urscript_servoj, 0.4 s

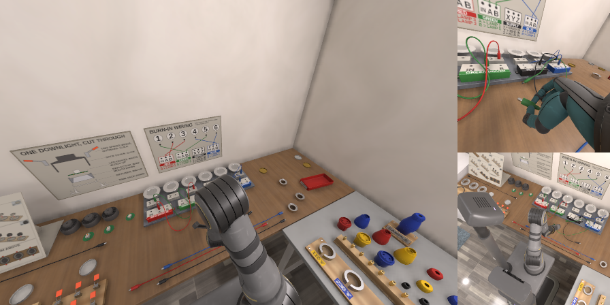R joints -24 28 -12 144 29 -39 43, 442 31 54, 42 31 -86, 65 -75 5, 1, tips 15 28 90, 16 47 91, 6 37 53. Torso joints 566. Base. Camera 20 122 756, 75 -34 -57, -42 -91 0
servoj([-0.4162, 0.4802, -0.2071, 2.5128, 0.5132, -0.6725, 0.7590])
rq_move(251)
set_thumb([0.015, 0.028, 0.090])
set_index([0.016, 0.047, 0.091])
set_middle([0.006, 0.037, 0.053])
set_torso([0.566])
set_base([0.000, 0.000, 0.0000])

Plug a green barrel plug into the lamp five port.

servoj([-0.4607, 0.3612, -0.3390, 2.4989, 0.4284, -0.6438, 0.4115])
rq_move(255)
set_thumb([0.016, 0.035, 0.087])
set_index([0.017, 0.041, 0.088])
set_middle([0.006, 0.038, 0.053])
set_base([0.000, 0.000, 0.0002])
